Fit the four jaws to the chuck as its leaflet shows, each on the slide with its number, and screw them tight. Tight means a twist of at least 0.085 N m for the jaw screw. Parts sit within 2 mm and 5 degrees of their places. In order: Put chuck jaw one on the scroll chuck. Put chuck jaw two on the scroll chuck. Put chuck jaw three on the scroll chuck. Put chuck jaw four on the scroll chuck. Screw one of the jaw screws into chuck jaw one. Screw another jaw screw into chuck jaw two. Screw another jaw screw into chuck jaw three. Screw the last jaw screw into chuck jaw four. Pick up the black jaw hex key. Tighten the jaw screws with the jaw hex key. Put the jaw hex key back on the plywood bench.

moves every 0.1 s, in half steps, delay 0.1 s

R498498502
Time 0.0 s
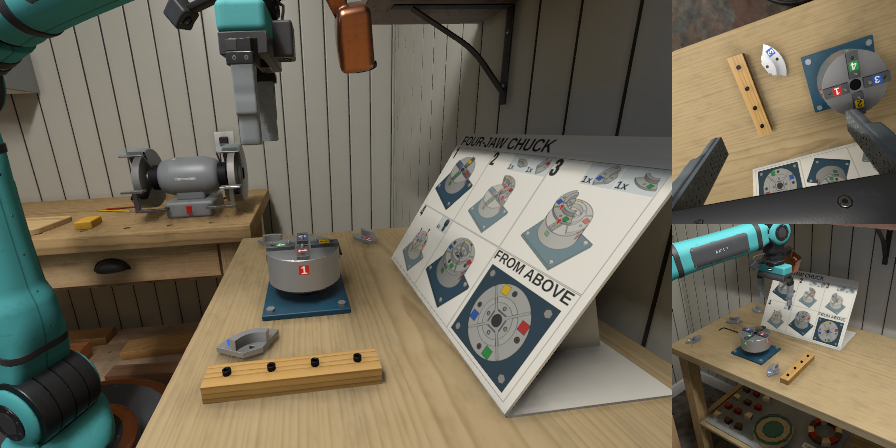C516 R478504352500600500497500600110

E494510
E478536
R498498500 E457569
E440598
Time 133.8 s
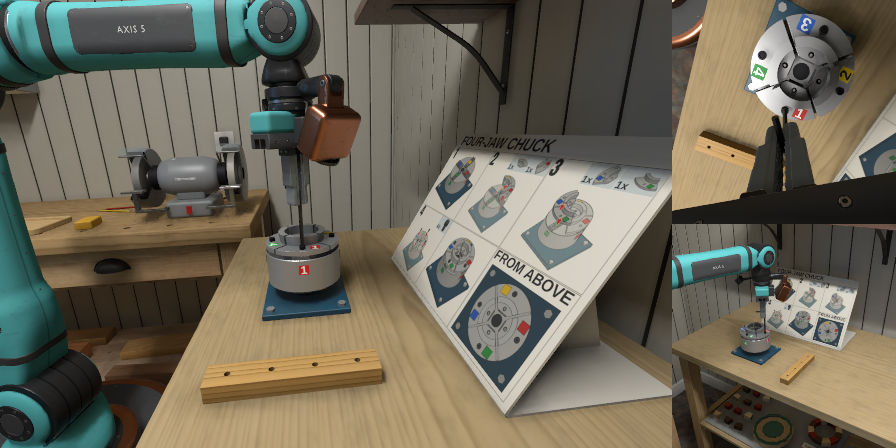C516 R484528374500600500576501566005

R502500501500560500500
R500500500500540500500
hold
hold
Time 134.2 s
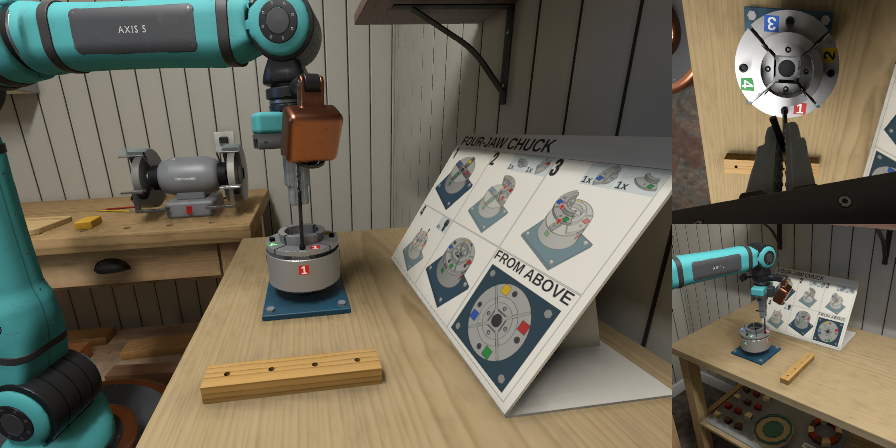C516 R484528374500600500593500536005

hold
hold
R498500499500490500500
R498500499500478500500
R497500501499468502500
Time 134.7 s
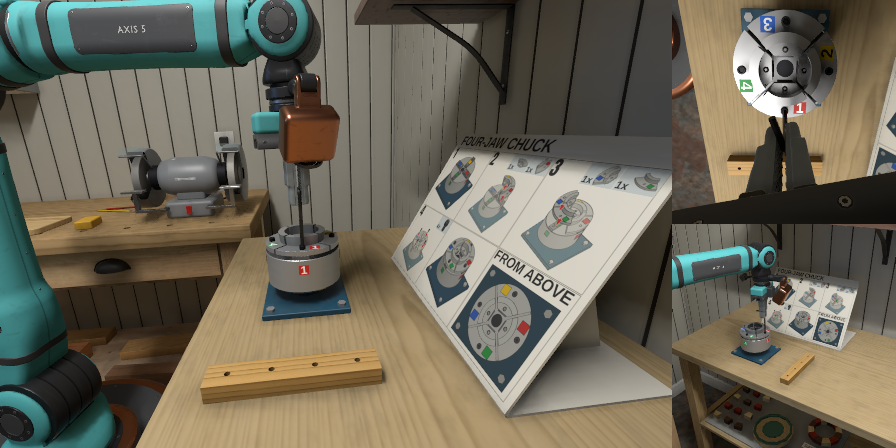C516 R484528374500600500593500536005

R496498500499468502500
R497490501500476500500
R499480502
R508470514499490497500
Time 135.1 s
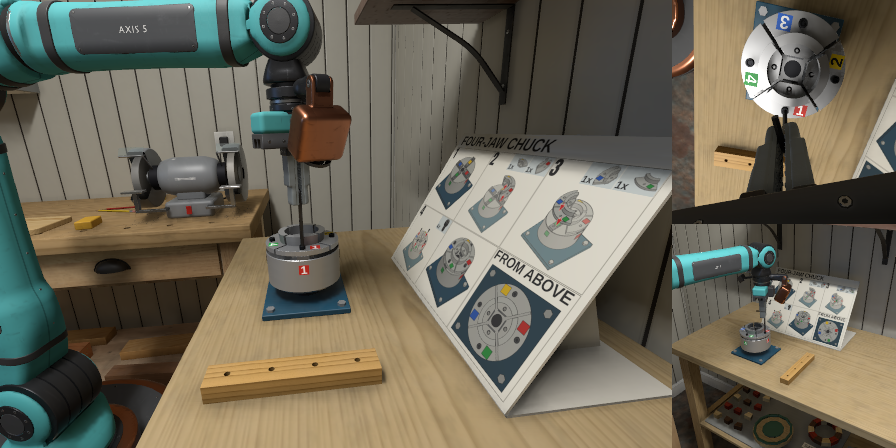C516 R484527374499600500586501552005

R520468529498486499500
R537476550500476500500
R549486564500470500500
R547500561500472500500
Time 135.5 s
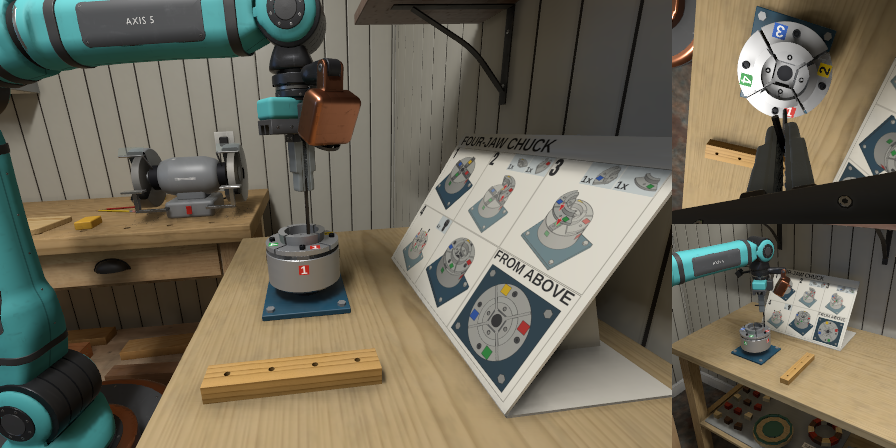C516 R487523378500600499581500559005

R537508550501478498500
R520516529501488499500
R507516513
R500512503
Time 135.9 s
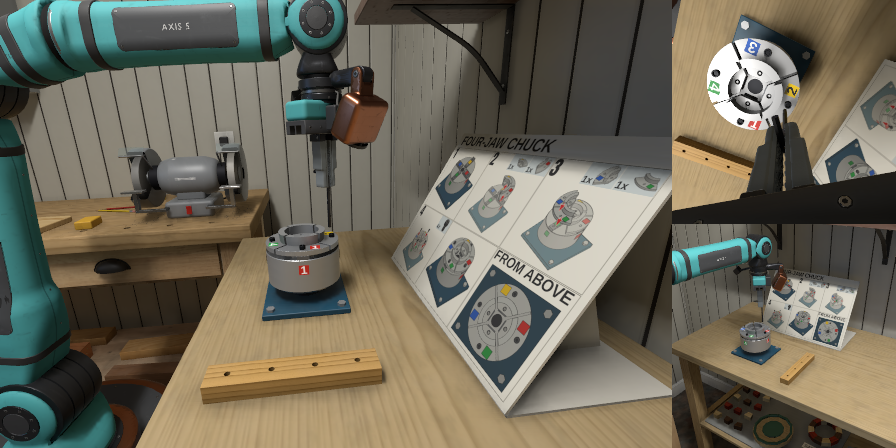C516 R495524387500600500571500570005

hold
hold
hold
hold
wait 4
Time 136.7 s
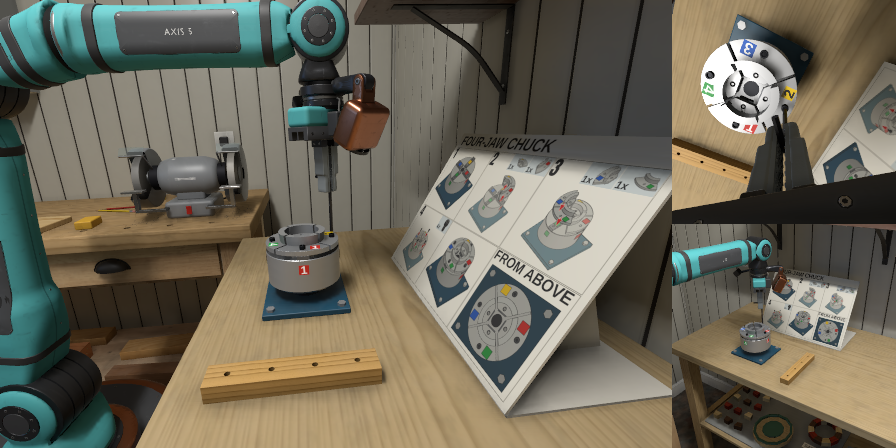C516 R495526387500600500571500570005

R497502500
R497506500
R497508500
hold
hold
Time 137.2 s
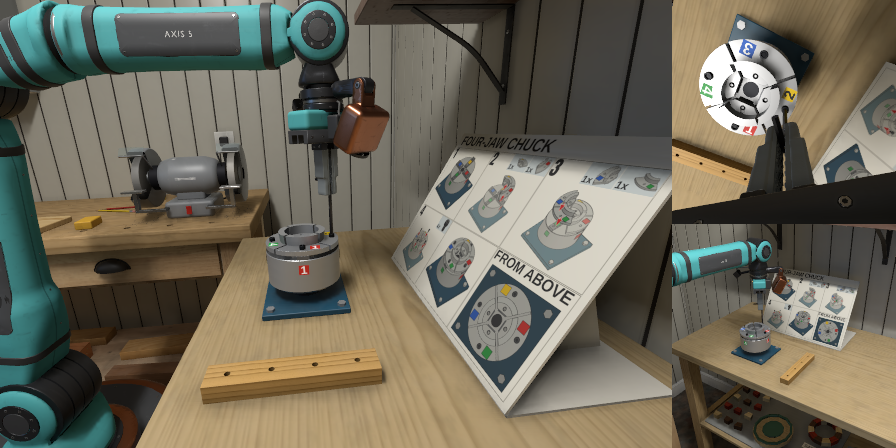C516 R495527388500600500571500570005

R500500500
hold
R500500503
R497500503
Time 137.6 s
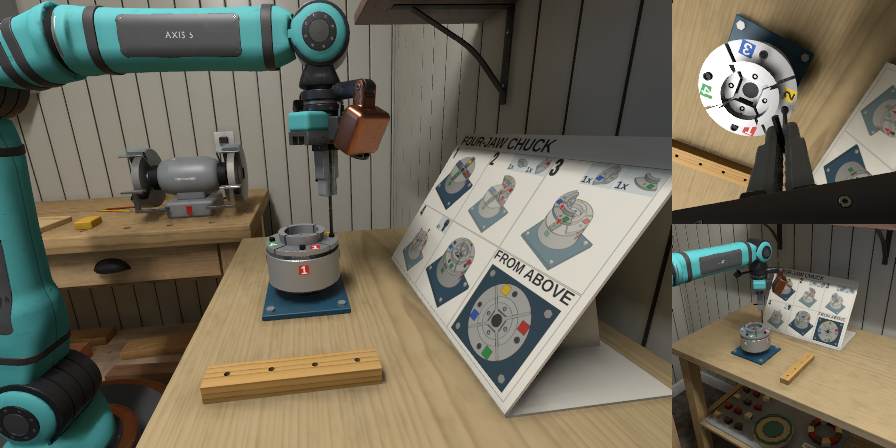C516 R495527388500600500571500570005

R496500501
hold
R496498499
R497500497
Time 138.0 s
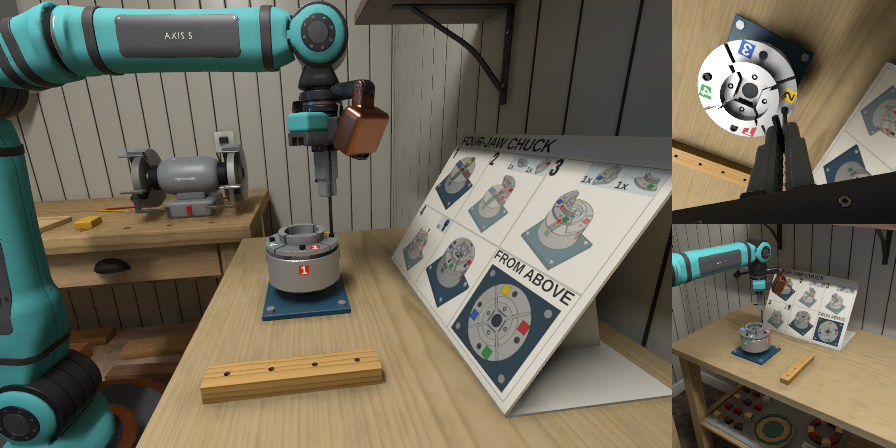C516 R495528388501600499571500570005

R499500499
hold
hold
R499500501499520499500
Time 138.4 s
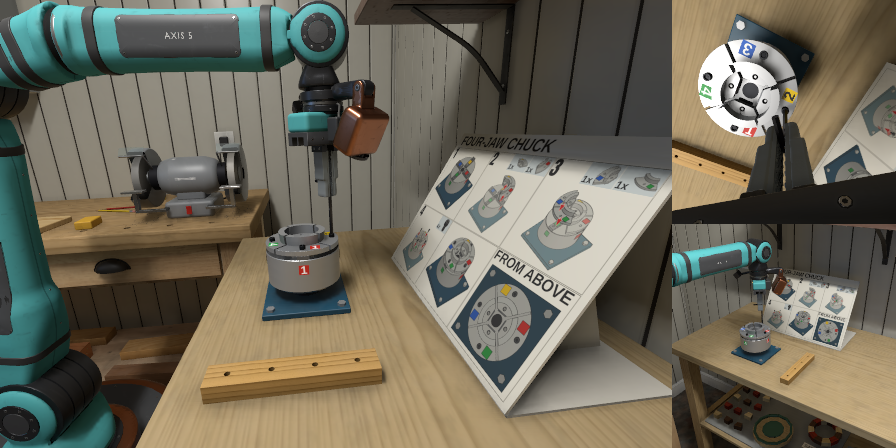C516 R495528388500600500571500570005

R500500503499542499500
R500500503500564500500
R502500501500574500500
R502500501500576500500
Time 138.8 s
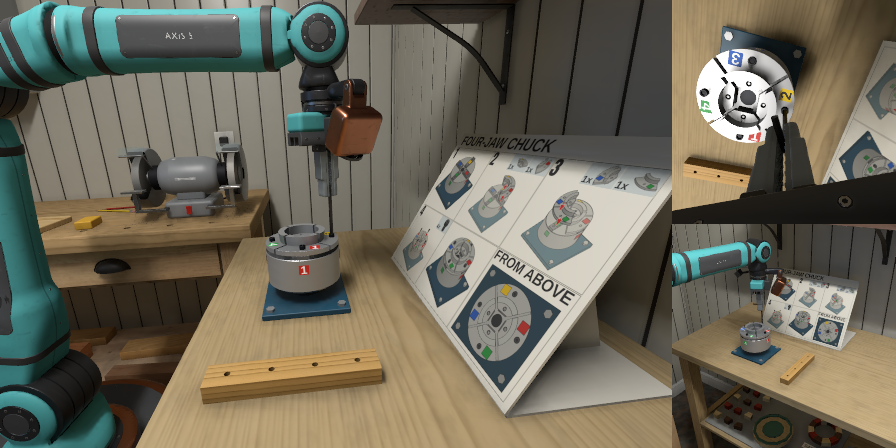C516 R495528388500600500587500550005

R500500500500568500500
R500500500500546500500
hold
hold
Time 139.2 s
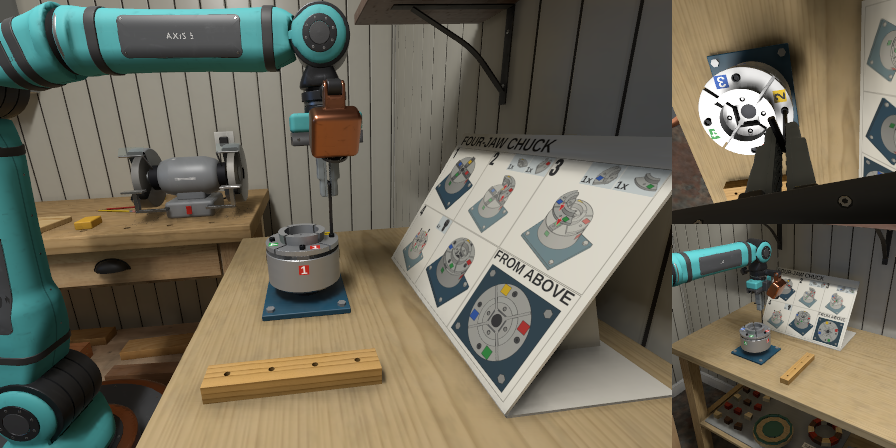C516 R496528388501600500599499517006

hold
hold
R496500499500486502500
R496500499500470502500
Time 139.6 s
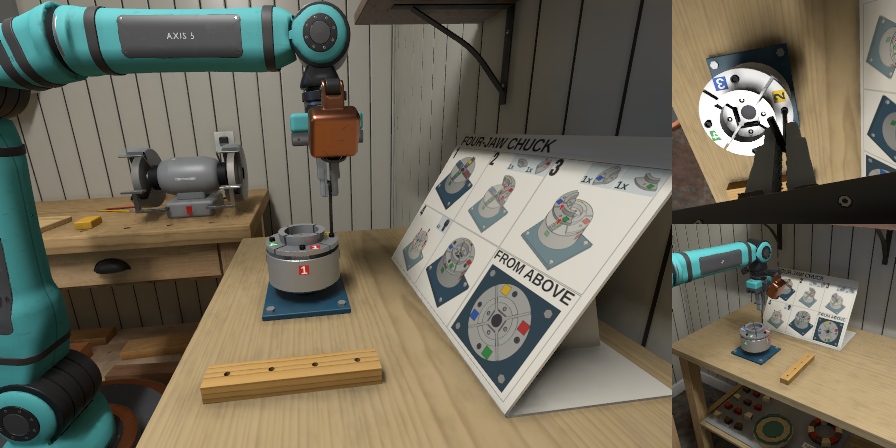C516 R496528388501600500599499516006

R496500499500458502500
R496498499500458500500
R496490499500470500500
R496478500500482500500
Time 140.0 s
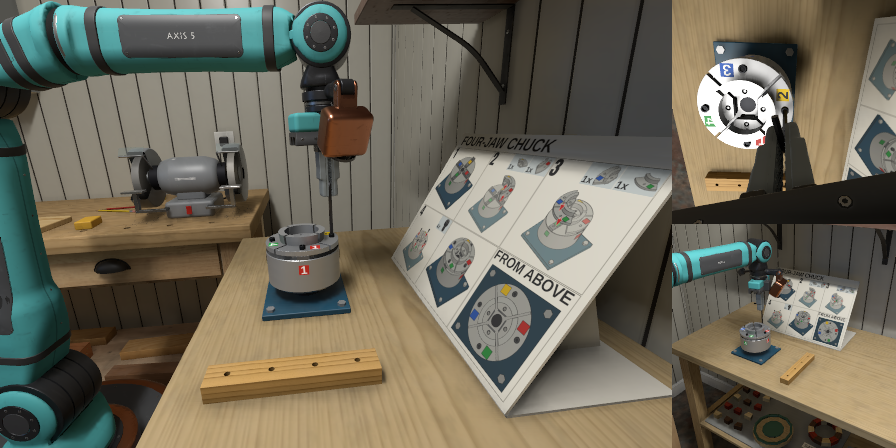C516 R495528388500600500592500539005

R488468508500484500500
R477466516500474500500
R462474528500454500500
R448484537500438500500
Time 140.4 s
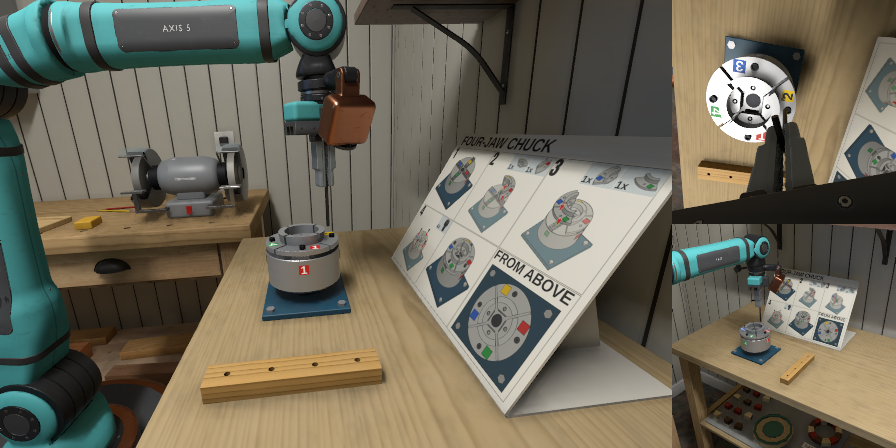C516 R493523389500600500586500551005

R442492541500430500500
R444498540500432500500
R455506531500444500500
R466514522500458500500
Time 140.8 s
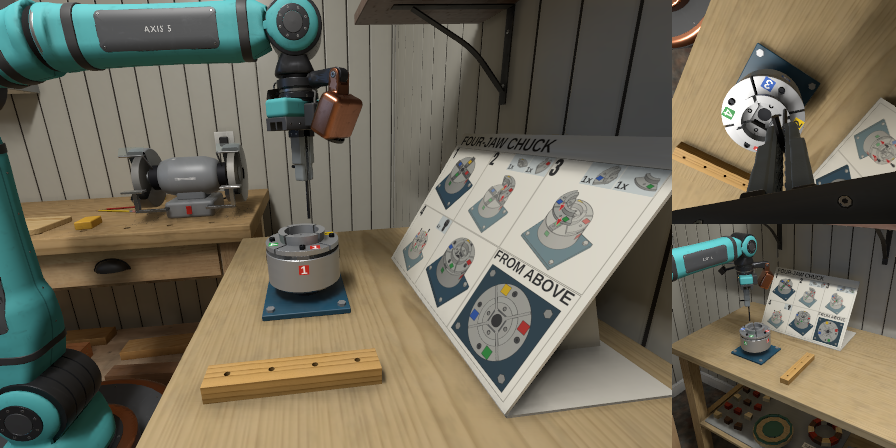C516 R484522396500600499559501581005

R481518510500476500500
R490518503
R496514500
R498506501
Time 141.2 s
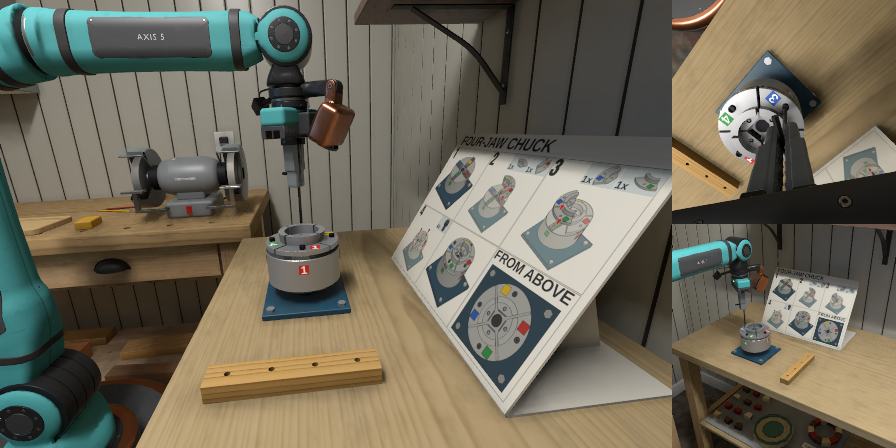C516 R481525398500600499546501589005

hold
hold
R497498499500498500500
hold
hold
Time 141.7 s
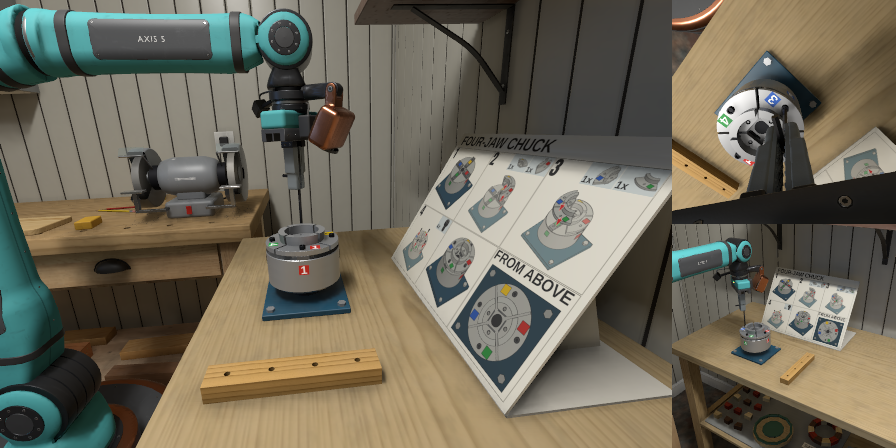C516 R481526399500600499546501589005

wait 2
R500500500
R500504500
R500506500
R499504498
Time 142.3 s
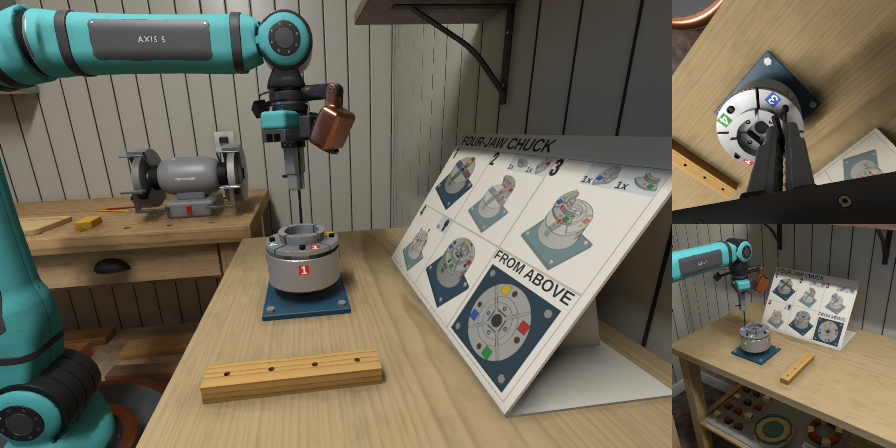C516 R481526399500600499545501589005

hold
R502502499
hold
R499502503
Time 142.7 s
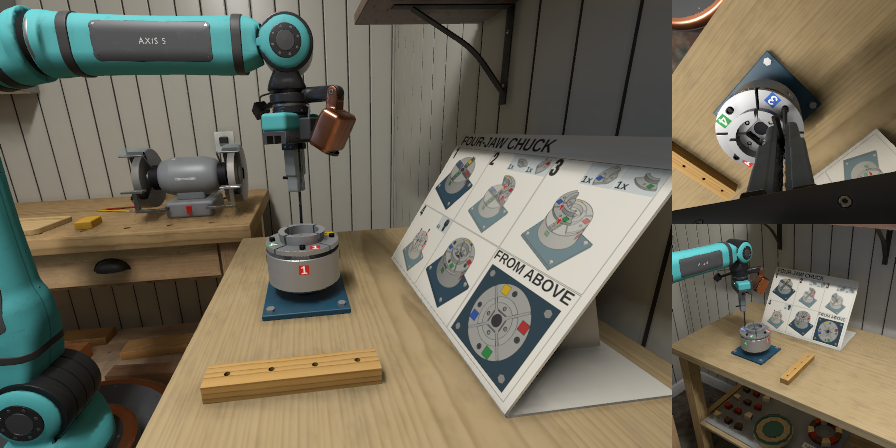C516 R481527398500600499545501589005

hold
R494498501
R495498498
R496500497
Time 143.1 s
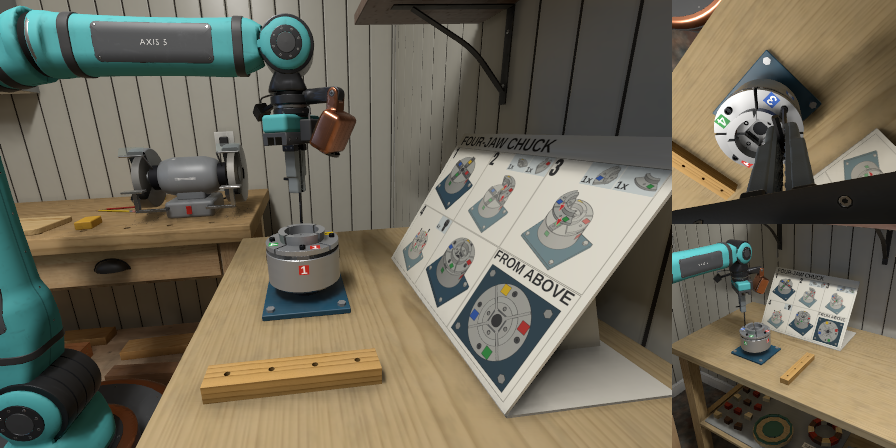C516 R481528399500600499545501589005

hold
hold
R500500500
hold
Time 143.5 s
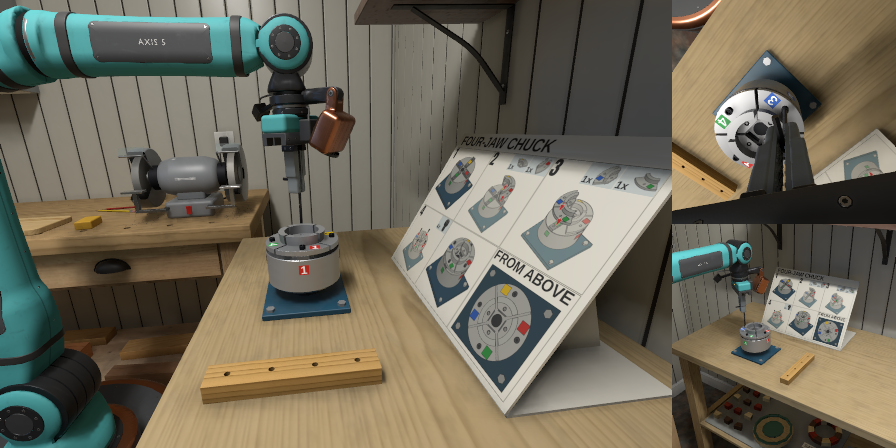C516 R481528398500600499545501589005

hold
R498500501500522500500
R498500501500544500500
R501500502500566500500
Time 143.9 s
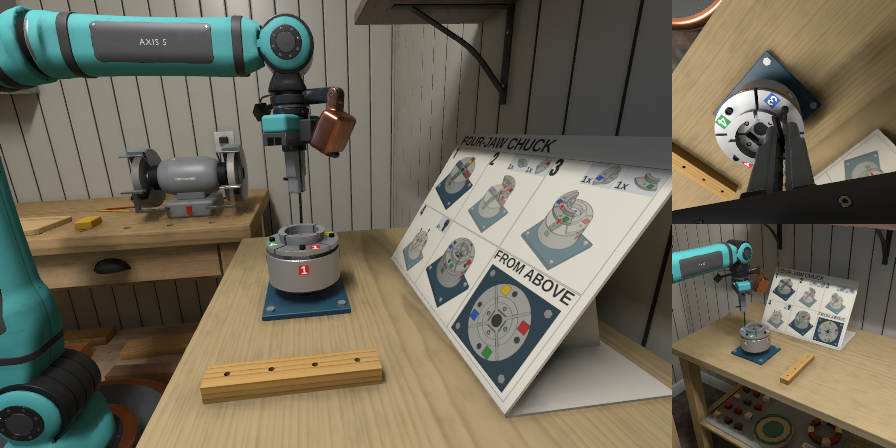C516 R481528399500600499548501588005

R501500502500576500500
R501500502500576500500
R500500500500568500500
R500500500500546500500
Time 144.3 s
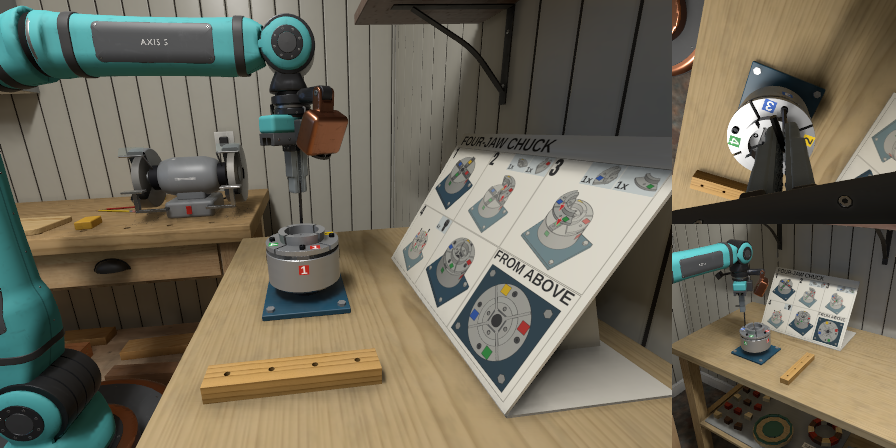C516 R481528399500600500579500561005

R498500499500524500497
hold
R498500499498504499497
hold
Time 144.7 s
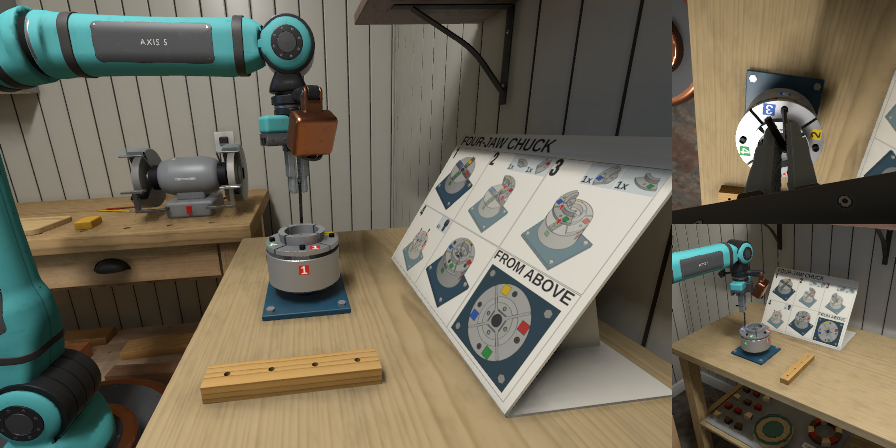C516 R481528399500600500589500545007

hold
hold
hold
R497500501499482502500
R497500501499462502500
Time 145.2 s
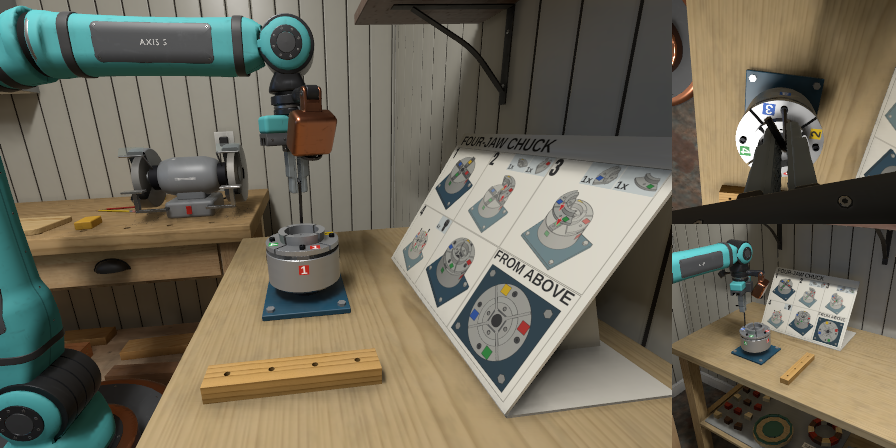C516 R481528399500600500590500545007

R496500500499448502500
R496500500500446500518
R496500499500462500500
hold
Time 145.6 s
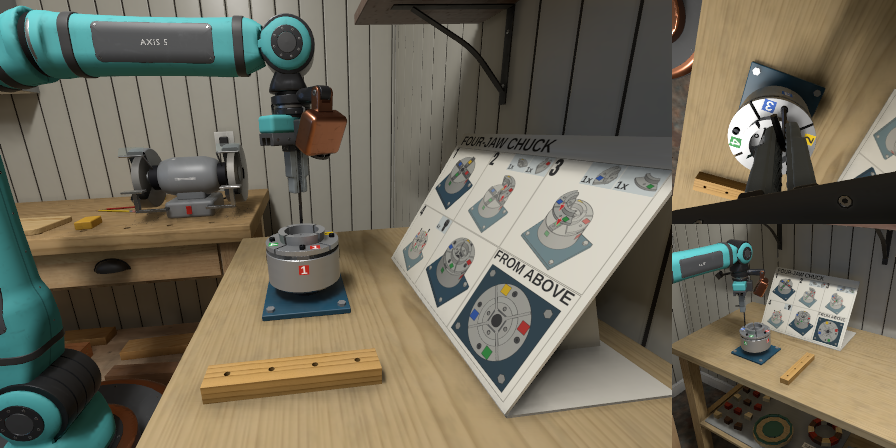C516 R481528399500600500575500566017

hold
hold
R499486499
R499472499500502500500
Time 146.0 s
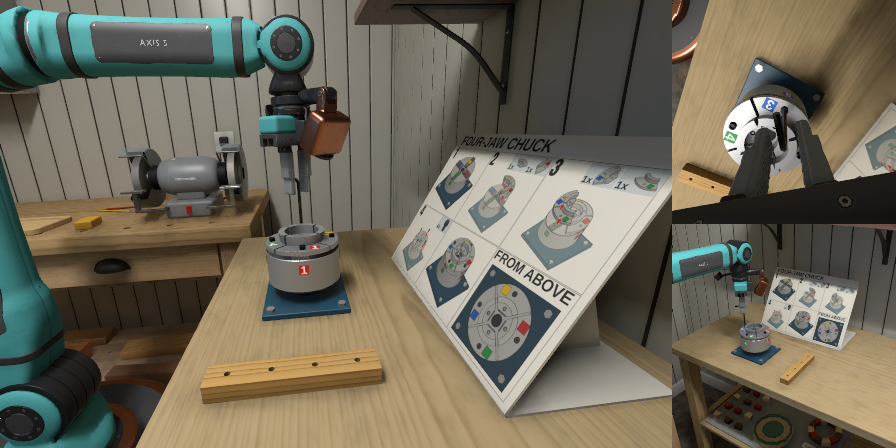C516 R481528399500600500569500573024

R497452497504510499500
R496444493511522495500
R494450486523544492500
R494470480531564491500
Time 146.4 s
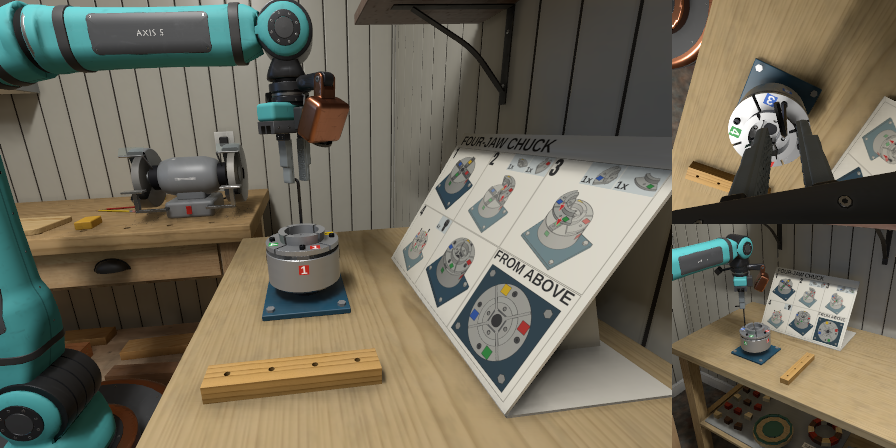C516 R481521398501600502573498569024

R492490478538576492500
R490504479540578493500
R489520481543578494500
R488532486544578495500
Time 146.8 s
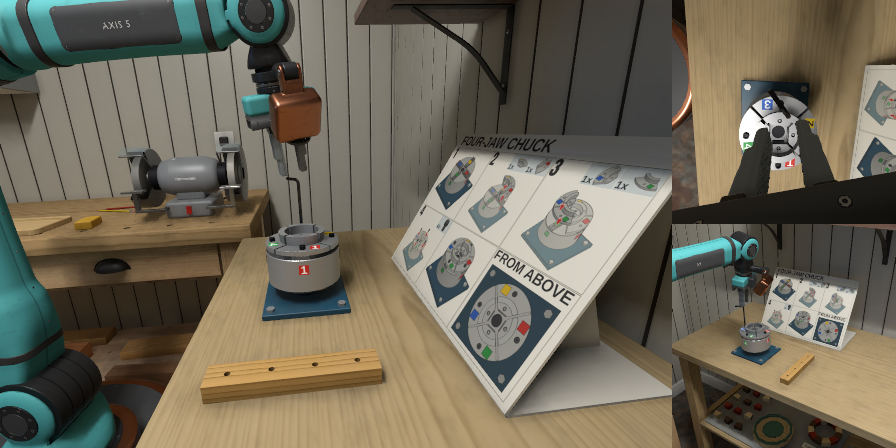C516 R480518395511597521594483531024

R489540492543580496500
R488544495542578496500
R488542501542576496500
R489536505540570495500
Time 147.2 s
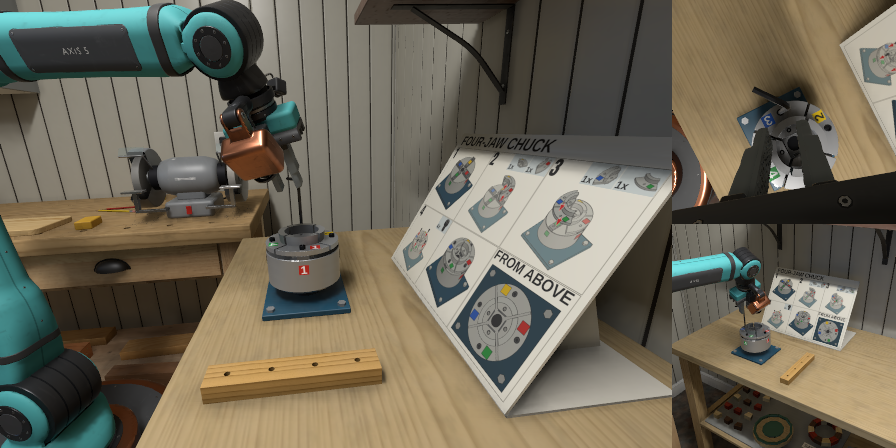C516 R479525393527589537595480478024

R493530509535558496500
R494524510529546496500
R498518508521532499500
R498512507513520498500
